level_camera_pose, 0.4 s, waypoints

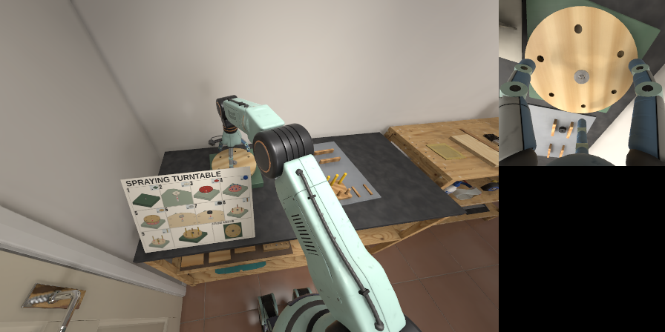R -77 562 574, 0 100 1, 4 -1 100, 142, tips 0 -82 147, 71 41 147, -70 41 146. Base. Camera 692, 0 74 67, 100 0 0
R481641393500600501504499600142t500500500i500500500m500500500 B500500500

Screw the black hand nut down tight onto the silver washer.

R492637395509600500496500600121t500514499i487493500m513492500
